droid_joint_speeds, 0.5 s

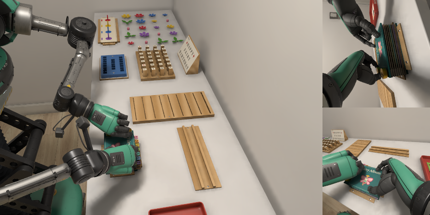R joints 23 78 -35 118 95 -27 26, 459 -189 60, -8 67 -74, 99 12 0, 38, tips 18 11 125, 16 83 125, 6 44 72, -10 41 65, -22 39 58. L joints 81 11 -102 108 6 -85 38, 479 -88 58, 66 39 -65, -57 82 -9, 7, tips 16 -31 124, 17 -62 125, 7 -44 65, -10 -41 58, -21 -40 53. Torso joints 223. Base. Camera 502 -804 719, 10 78 -62, 99 -11 2

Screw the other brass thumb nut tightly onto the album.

[0.00, 0.00, 0.00, 0.00, 0.00, 0.00, 0.00, 0.61, 0.000, 0.000, 0.000, 0.000, 0.000, 0.000, 0.000, 0.000, 0.000, 0.000, 0.000, 0.000, 0.000, 0.000, 0.000, 0.08, 0.28, -0.07, 0.20, -0.06, 0.51, -0.16, 1.00, 0.000, 0.000, 0.000, 0.000, 0.000, 0.000, 0.000, -0.002, -0.004, -0.002, -0.002, -0.001, 0.000, 0.000, -0.002, 0.000, 0.000, 0.000, 0.000]
